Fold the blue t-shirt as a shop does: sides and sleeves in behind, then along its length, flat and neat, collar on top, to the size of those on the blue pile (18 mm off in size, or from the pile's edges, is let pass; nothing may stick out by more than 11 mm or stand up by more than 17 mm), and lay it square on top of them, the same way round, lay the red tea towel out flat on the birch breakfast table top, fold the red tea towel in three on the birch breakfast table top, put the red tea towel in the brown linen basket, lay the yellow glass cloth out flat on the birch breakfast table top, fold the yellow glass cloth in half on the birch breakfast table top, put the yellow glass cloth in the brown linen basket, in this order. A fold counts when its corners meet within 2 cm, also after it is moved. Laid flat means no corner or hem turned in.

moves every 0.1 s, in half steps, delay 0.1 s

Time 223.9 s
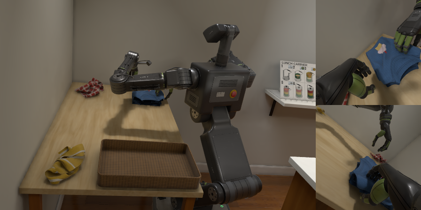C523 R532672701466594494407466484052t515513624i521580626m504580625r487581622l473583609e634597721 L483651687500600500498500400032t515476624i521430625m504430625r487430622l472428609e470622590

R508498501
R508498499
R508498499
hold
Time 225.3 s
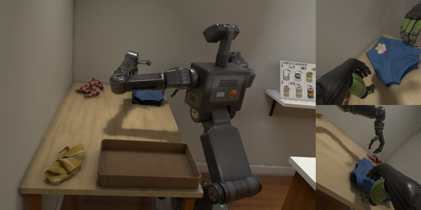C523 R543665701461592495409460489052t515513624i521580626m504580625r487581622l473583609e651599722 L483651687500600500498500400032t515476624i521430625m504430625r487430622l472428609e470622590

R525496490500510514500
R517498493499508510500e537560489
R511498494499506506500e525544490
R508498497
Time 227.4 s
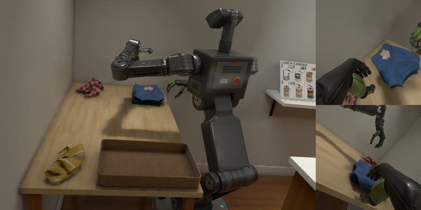C523 R548664699450587498413450497052t515513624i521580626m504580625r487581622l473583609e666616715 L483632687500600500498500400032t515476624i521430625m504430625r487430622l472428609e470603590

Re499496492 L502472498e500478502
Re499496494 L502478498e500484502
L504488499e501492504
Le501498504
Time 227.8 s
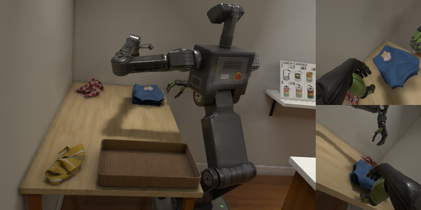C523 R548664699450587498413450497052t515513624i521580626m504580625r487581622l473583609e666615713 L483627687500600500498500400032t515476624i521430625m504430625r487430622l472428609e470598590

L504496499
hold
hold
L514506488504500501500t500503500i500497500m500497500r500497500l500497500
L528520474510500501500t500507500i500493500m500493500r500493500l500493500
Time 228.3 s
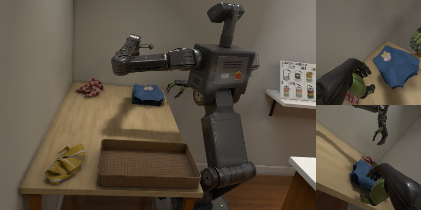C523 R548664699450587498413450497052t515513624i521580626m504580625r487581622l473583609e666615713 L483626687500600500498500400032t515476624i521430625m504430625r487430622l472428609e470597590

L545534461516500500500i500494500
L556542457522498501500
L565548458524498500500
L569550464522498501500
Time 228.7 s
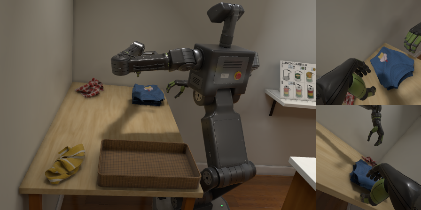C523 R548664699450587498413450497052t515513624i521580626m504580625r487581622l473583609e666615713 L491633681500599512499512401044t515483624i521424625m504423625r487423622l472421609e471594577

L571552471522498501500
R502498500 L570552480524496500500
L569554488524496500500
L572552497526494500500e515580504
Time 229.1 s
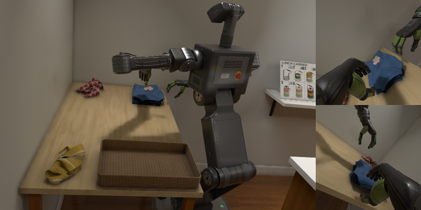C523 R548664699450587498413450497052t515513624i521580626m504580625r487581622l473583609e666615713 L505645675499596528501528404045t515483624i521424625m504423625r487423622l472421609e473592570

L574550505527490502500
L570548510527486504500
L569548514527486504500
L567550518523486503500
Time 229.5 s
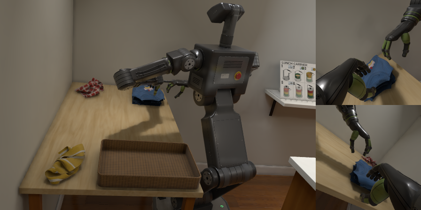C523 R548664699450587498413450497052t515513624i521580626m504580625r487581622l473583609e666615713 L520656676496589546507546412045t515483624i521424625m504423625r487423622l472421609e479613571

L553548529512490502500
L534542536
L517530536502500502500
L508518527
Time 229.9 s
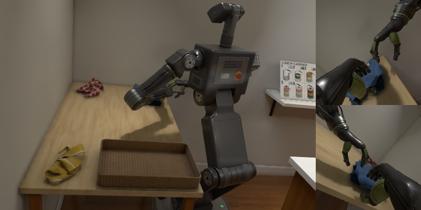C523 R549664699450587498413450497052t515513624i521580626m504580625r487581622l473583609e666615713 L531666682491583554513555418045t515483624i521424625m504423625r487423622l472421609e493635573

L504506514
hold
hold
hold
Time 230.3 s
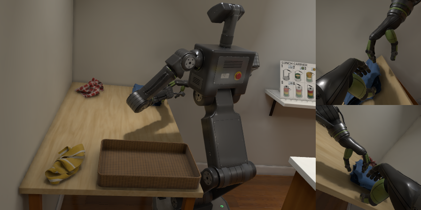C523 R548664699450587498413450497052t515513624i521580626m504580625r487581622l473583609e666615713 L533669686491583555513556418045t515483624i521424625m504423625r487423622l472421609e495639576

L500498500
hold
R504498499500500502500 L500498502t500508500i500492500m500493500r500492500l501495500
R508502499501500504500 L503498504
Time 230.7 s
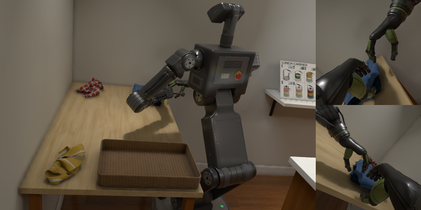C523 R549664699450587498413450497052t515513624i521580626m504580625r487581622l473583609e666615713 L532669686491583555513556418045t515483624i521424625m504423625r487423622l472421609e495639576

R516506500499498508500 L503500508
R520510501500496512500 L504500514l499496500
R524512500500498514500 L505500518l499497500
R522512501500498512500 L502500516
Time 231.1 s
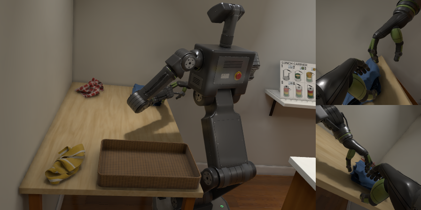C523 R552666699444583497417444496052t515513624i521580626m504580625r487581622l473583609e670618710 L533669689491583555513556418060t515491624i521416625m504416625r487415622l473414609e496640578

R518508501499498510500 L504500512
R512504500501498508500 L503500508
R508504499 L501500504
R504500499500500502500
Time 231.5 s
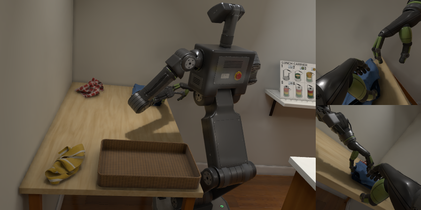C523 R555668700439579496421439495052t515513624i521580626m504580625r487581622l473583609e675622706 L533670691491583555513556418061t515491624i521416625m504416625r487415622l472413609e497641581

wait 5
L500498498
hold
hold
hold
L500500502
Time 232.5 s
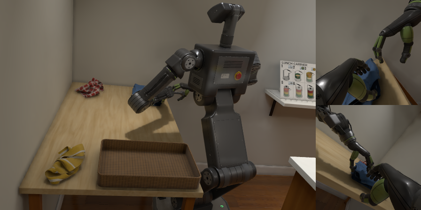C523 R555668700438579496421438495052t515513624i521580626m504580625r487581622l473583609e675622705 L533670691491583555513556418061t515491624i521416625m504416625r487415622l472413609e497641581

L501500506
L500500512
L498500514e497500519
L498498516
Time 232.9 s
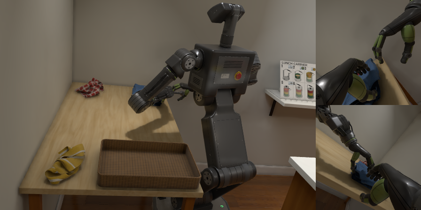C523 R555668700438579496421438495052t515513624i521580626m504580625r487581622l473583609e675622705 L533670693491583555513556418061t515491624i521416625m504416625r487415622l472413609e497642582

L498496516
L498494514
L498492512
L497488510
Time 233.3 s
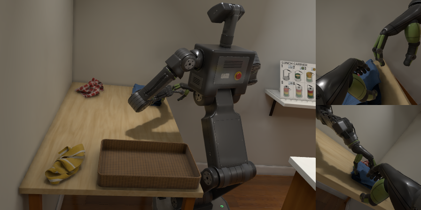C523 R555668700438579496421438495052t515513624i521580626m504580625r487581622l473583609e675622705 L532670697491583555512556418061t515492624i521416625m504416625r487415622l472413609e496642586

L495486509
L495482509
L497482505t500499501
L498484502
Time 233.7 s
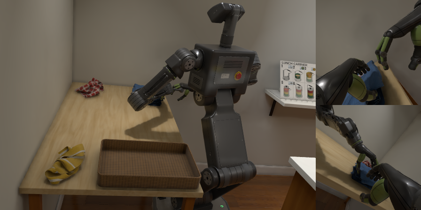C523 R555668700438579496421438495052t515513624i521580626m504580625r487581622l473583609e675622705 L531667699491583555513556418061t515492624i521416625m504416625r487415622l472413609e496642588

L498486500t500499500
L498488500
L500492498
L500494498
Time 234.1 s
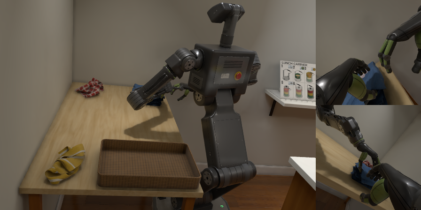C523 R555668700438579496421438495052t515513624i521580626m504580625r487581622l473583609e675622705 L531665700491583555513556418060t515490624i521416625m504416625r487415622l472413609e495641589

hold
hold
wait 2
L503498504498500500500
L503498508496500501500
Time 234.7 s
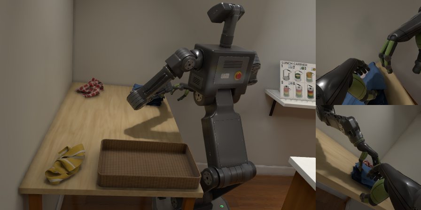C523 R555668700438579496421438495052t515513624i521580626m504580625r487581622l473583609e675622705 L531664700491583555513556418060t515490624i521416625m504416625r487415622l472413609e494641589

L504498512494500499500
L504500516492500499500
L504506516492500499500
L504512512
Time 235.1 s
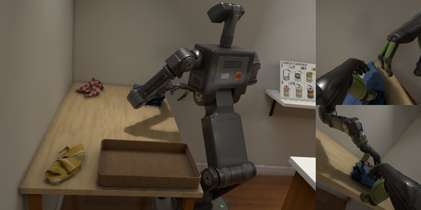C523 R555668700438579496421438495052t515513624i521580626m504580625r487581622l473583609e675622705 L531665703492586551513551415060t515491624i521416625m504416625r487415622l472413609e494641593

L501514506498500498500
L500514502
L500512500
L500508498
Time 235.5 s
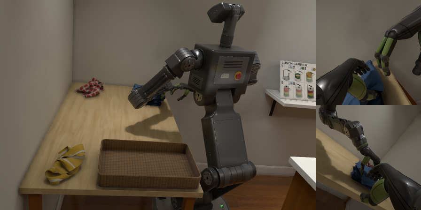C523 R555668700438579496421438495052t515513624i521580626m504580625r487581622l473583609e675622705 L531668704492587549513549414060t515490624i521416625m504416625r487415622l472413609e495642595

L500508498t500501500
hold
Lt500503501
hold
Lt501504501
L498506500
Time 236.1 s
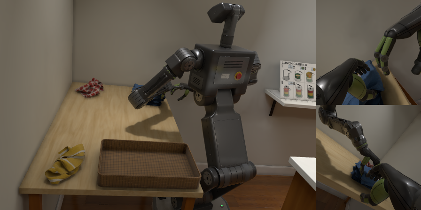C523 R555668700438579496421438495052t515513624i521580626m504580625r487581622l473583609e675622705 L532668704493587549513549414058t514489624i521416625m504416625r487415622l472413609e495642595

L496504501t501505500
L494502499
L492500497t501505500
L490498497
L487498496
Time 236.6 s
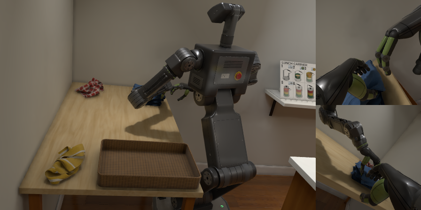C523 R555668700438579496421438495052t515513624i521580626m504580625r487581622l473583609e675622705 L531668704493587549513549414060t517490625i521416625m504416625r487415622l472413609e495641595

L485498496t498504499
L485498496t497503499
L487496496e488488498
L490496497t498501500
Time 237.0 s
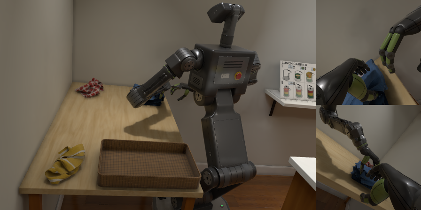C523 R555668700438579496421438495052t515513624i521580626m504580625r487581622l473583609e675622705 L528668704492587549513549414063t516493624i521416625m504416625r487415622l472413609e493640594

L492496497t499498500
L493498497t500497500
hold
L500498498
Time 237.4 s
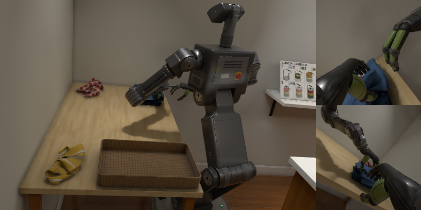C523 R555668700438579496421438495052t515513624i521580626m504580625r487581622l473583609e675622705 L526667703492587549513550414062t514493624i521416625m504416625r487415622l472413609e491638593

hold
hold
L504492497
L506486497
L512486498498500500500
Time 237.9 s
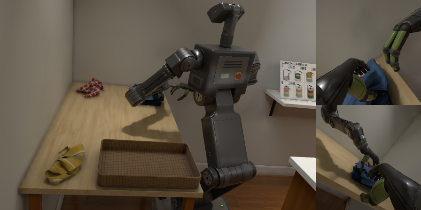C523 R555668700438579496421438495052t515513624i521580626m504580625r487581622l473583609e675622705 L526667703492587549513550414061t515492624i521416625m504416625r487415622l472413609e491638593

L516490500494500499500
L516494502492500499500
L513496504492500499500
L510498503490500499500
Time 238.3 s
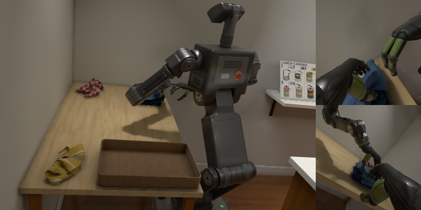C523 R555668700438579496421438495052t515513624i521580626m504580625r487581622l473583609e675622705 L529665703493589545513546412061t515492624i521416625m504416625r487415622l472413609e492638596

L508498503490500497500
L508500503490500497500
L508500503490500499500
L507504503490500499500
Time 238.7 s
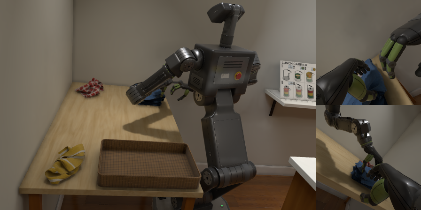C523 R555668700438579496421438495052t515513624i521580626m504580625r487581622l473583609e675622705 L531666704494592538514538409061t515492624i521416625m504416625r487415622l472413609e492638600

L505508503492500499500
L502514502496500499500
L502516500
L500514500
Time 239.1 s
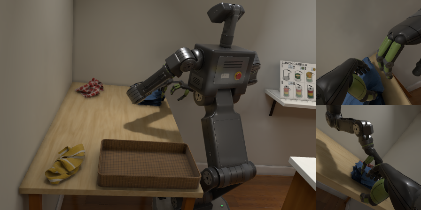C523 R555668700438579496421438495052t515513624i521580626m504580625r487581622l473583609e675622705 L532668705495594533514534407061t515492624i521416625m504416625r487415622l472413609e492639603

L500510500
Lt501499501
hold
Lt501499501
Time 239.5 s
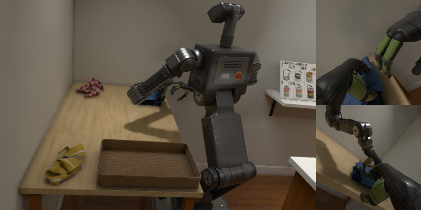C523 R555668699438579496421438495052t515513624i521580626m504580625r487581622l473583609e675622705 L532669705495594533514534407061t514491624i521416625m504416625r487415622l472413609e493639603

hold
hold
L496506499
L493506497t502499500
L490506497
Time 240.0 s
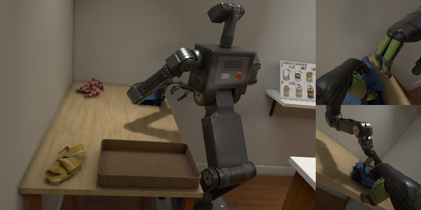C523 R555668700438579496421438495052t515513624i521580626m504580625r487581622l473583609e675622705 L531669705495594533514533407060t515491625i521416625m504416625r487415622l472413609e493639603

L486506498
L484506498
L483506496t497499500
L483506496t495500500
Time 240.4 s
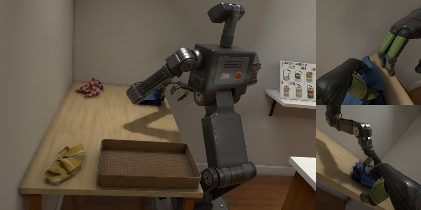C523 R555668700438579496421438495052t515513624i521580626m504580625r487581622l473583609e675622705 L529669705495594533514534407059t519490624i521416625m504416625r487415622l472413609e492638602

L485504496t494501500
L490504497t494502500
L495502497t496502500
Lt496502500
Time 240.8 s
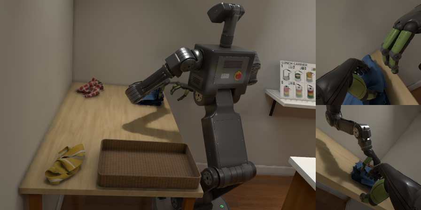C523 R555668700438579496421438495052t515513624i521580626m504580625r487581622l473583609e675622705 L527670705495594533514534407059t516489624i521416625m504416625r487415622l472413609e491637601

hold
L498500498t497503500
hold
Lt498504500
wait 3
L499496494506500501500t499504499
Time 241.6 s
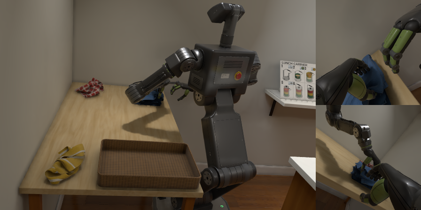C523 R555668700438579496421438495052t515513624i521580626m504580625r487581622l473583609e675622705 L527670705495594534514534407059t514490625i521416625m504416625r487415622l472413609e490637601

L501490492515500504500e501502480
L503484490525500504500e505506467
L504478489531500504500t500501500
L504478489529500504500t501498500
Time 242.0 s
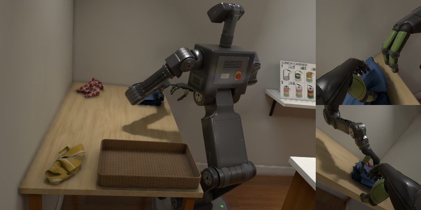C523 R555668700438579496421438495052t515513624i521580626m504580625r487581622l473583609e675622705 L527668704493589545514546412063t513494624i521416625m504416625r487415622l472413609e491638597

L505480491525500504500t502497501
L503486493519500503500
L503490495512500502500
hold
